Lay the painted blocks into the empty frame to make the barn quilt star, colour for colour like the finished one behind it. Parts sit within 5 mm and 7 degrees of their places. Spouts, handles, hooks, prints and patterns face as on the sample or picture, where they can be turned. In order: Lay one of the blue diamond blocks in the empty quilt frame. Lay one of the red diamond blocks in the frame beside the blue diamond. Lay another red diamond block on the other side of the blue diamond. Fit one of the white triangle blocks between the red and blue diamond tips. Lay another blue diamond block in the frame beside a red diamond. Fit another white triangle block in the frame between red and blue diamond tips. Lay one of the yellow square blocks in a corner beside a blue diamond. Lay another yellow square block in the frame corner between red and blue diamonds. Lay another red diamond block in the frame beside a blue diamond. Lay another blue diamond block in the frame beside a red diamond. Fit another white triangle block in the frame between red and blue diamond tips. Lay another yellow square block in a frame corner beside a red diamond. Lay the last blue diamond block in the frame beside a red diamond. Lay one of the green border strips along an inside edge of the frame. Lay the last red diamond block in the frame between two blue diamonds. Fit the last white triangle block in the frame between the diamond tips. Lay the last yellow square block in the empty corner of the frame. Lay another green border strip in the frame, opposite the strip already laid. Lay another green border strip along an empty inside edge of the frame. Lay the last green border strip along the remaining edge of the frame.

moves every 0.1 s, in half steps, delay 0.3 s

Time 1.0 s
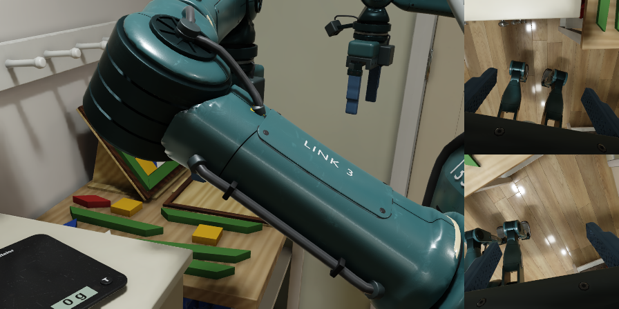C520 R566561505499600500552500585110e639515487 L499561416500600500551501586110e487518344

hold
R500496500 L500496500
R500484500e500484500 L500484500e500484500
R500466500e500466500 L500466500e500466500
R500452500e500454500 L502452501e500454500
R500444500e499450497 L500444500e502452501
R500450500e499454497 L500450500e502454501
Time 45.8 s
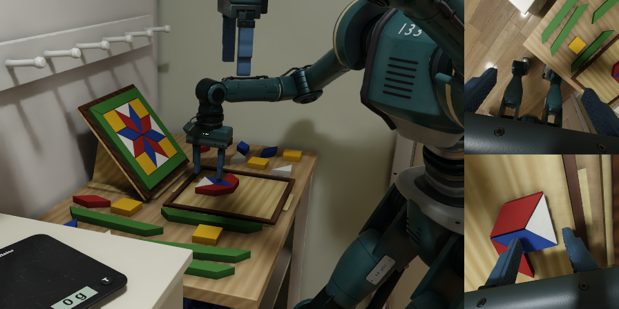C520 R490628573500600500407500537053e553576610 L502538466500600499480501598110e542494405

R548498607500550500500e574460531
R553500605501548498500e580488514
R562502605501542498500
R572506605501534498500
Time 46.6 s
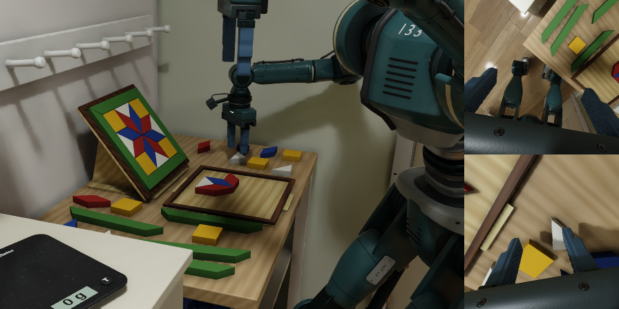C520 R511627617500600499448501585053e583564622 L502538466500600499480501598110e542495405

R577522566e554524470
R560528548
R537530527
R516526514
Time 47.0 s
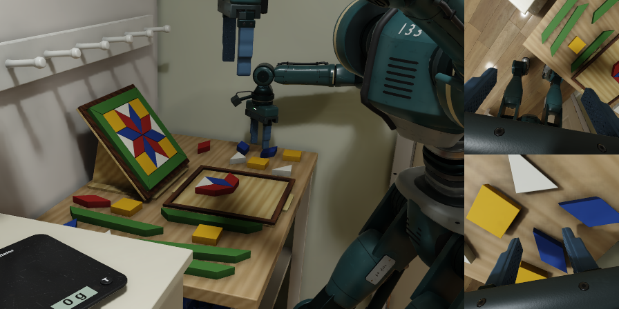C520 R529629635500600499450501587053e599567617 L502538466500600499480501598110e542495405

R507520504
R500512500
hold
hold
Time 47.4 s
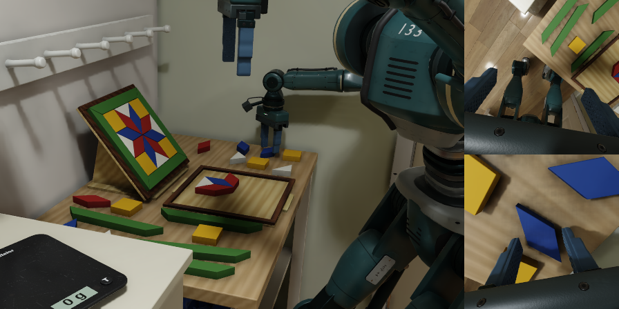C520 R536635640501600499450501586053e605569614 L502538466500600499479501598110e542495405

R500500500
hold
R500500500500500500481
hold
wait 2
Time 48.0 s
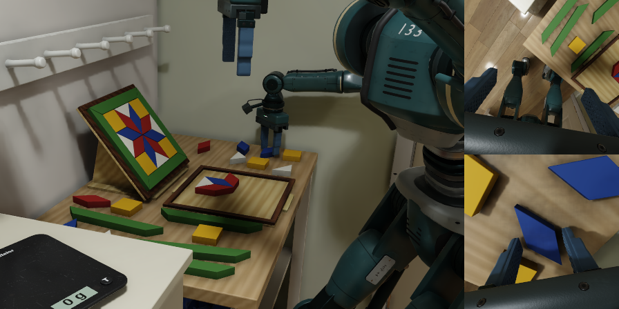C520 R536636640501600499450501586053e604570614 L502538466500600499479501598110e542495405

hold
hold
R500494500
R500480500
R499468496
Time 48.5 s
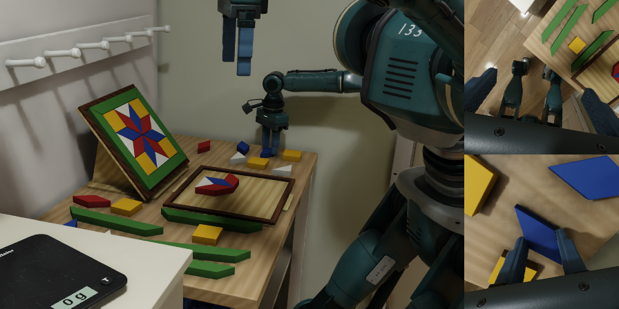C520 R536636640501600499450501586037e604570614 L502538466500600499480501598110e542495405

R496464486e505512491
R489466463e503524484
R477472425
R468480394500502500500
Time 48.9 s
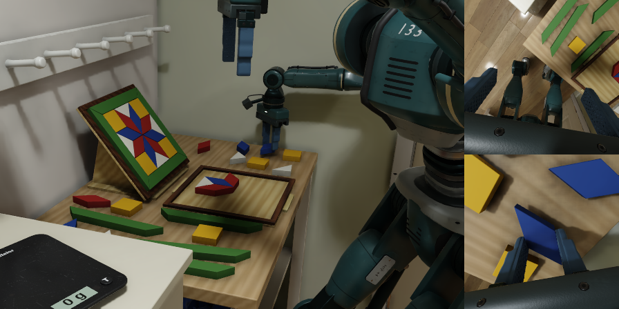C520 R536632640501600500450501586037e605569614 L502538466500600499480501598110e542495405

R462486375e483510501
R460490368e470508507
R459494364498502499500e456510511
R459500364e442518508
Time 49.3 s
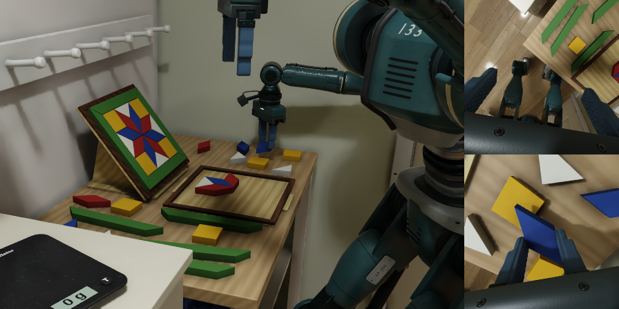C520 R530626623501600500451500587037e605573612 L502538466500600499479501598110e542495405

R459504366499502502500e430526502
R462508373499502502500e424530493
R466512389498502499500e426532488
R473514417
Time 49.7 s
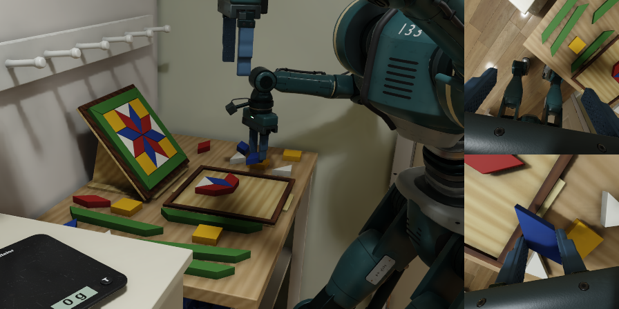C520 R522626595501600500451500587037e596575613 L502538466500600499480501598110e542495405

R483514450
R493508477
R499504491
hold
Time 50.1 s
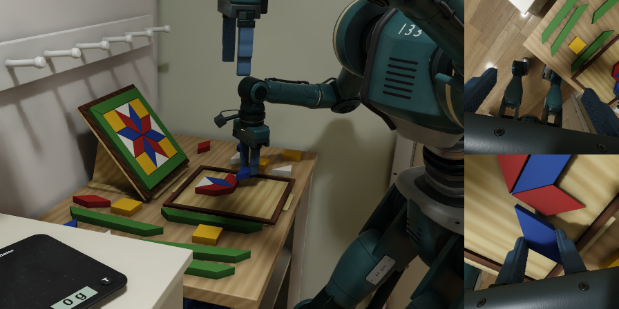C520 R515628574501600500452500588037e581582611 L502538466500600499480501598110e542495405

hold
hold
R500504500
R500508500
R500514500
